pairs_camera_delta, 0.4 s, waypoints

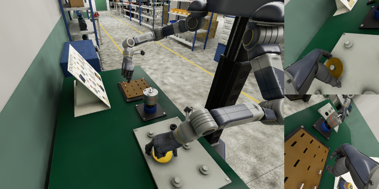R -95 -100 974, -22 83 51, 23 55 -80, 13, tips 15 27 124, 15 67 125, 7 44 74, -10 40 66, -22 39 60. L 83 241 600, 2 82 58, 99 7 -12, 92, tips 15 6 125, 24 -100 126, 6 -100 125, -10 -40 66, -21 -39 60. Base. Camera 564, -1 -82 -58

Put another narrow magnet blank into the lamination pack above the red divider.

R: position x=-21 y=+19 z=+48 rotation rx=+0.3 ry=-6.0 rz=-4.1 grip=-1 thumb thumb_x=+0 thumb_y=+0 thumb_z=+0 index index_x=+0 index_y=+0 index_z=+0 middle middle_x=-1 middle_y=+0 middle_z=+0 ring ring_x=+0 ring_y=+0 ring_z=+0 little little_x=+0 little_y=+0 little_z=+0 | L: position x=+0 y=+0 z=+0 rotation rx=+0.1 ry=-0.1 rz=+0.0 thumb thumb_x=+0 thumb_y=+0 thumb_z=+0 index index_x=+0 index_y=+0 index_z=+0 middle middle_x=+0 middle_y=+0 middle_z=+0 ring ring_x=+0 ring_y=+0 ring_z=+0 little little_x=-1 little_y=+0 little_z=+0 | base forward=+0 left=+0 turn_left=+0.0
